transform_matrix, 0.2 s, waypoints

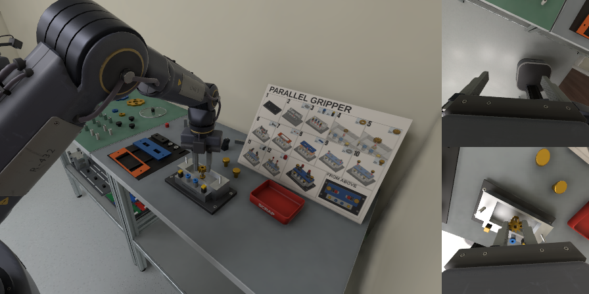R 574 -310 76, 0 0 -100, 29 -96 0, 27. L 434 297 230, 0 0 -100, 0 -100 0, 110. Base. Camera 93 -574 494, 78 33 -53, 41 -91 4
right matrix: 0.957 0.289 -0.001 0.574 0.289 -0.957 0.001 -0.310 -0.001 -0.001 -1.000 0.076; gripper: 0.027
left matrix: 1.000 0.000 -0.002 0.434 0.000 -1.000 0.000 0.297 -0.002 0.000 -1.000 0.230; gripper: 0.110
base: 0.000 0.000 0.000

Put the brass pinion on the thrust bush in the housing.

right matrix: 0.957 0.289 -0.001 0.574 0.289 -0.957 0.000 -0.310 -0.001 -0.001 -1.000 0.073; gripper: 0.001
left matrix: 1.000 0.000 -0.003 0.434 0.000 -1.000 0.000 0.297 -0.003 0.000 -1.000 0.230
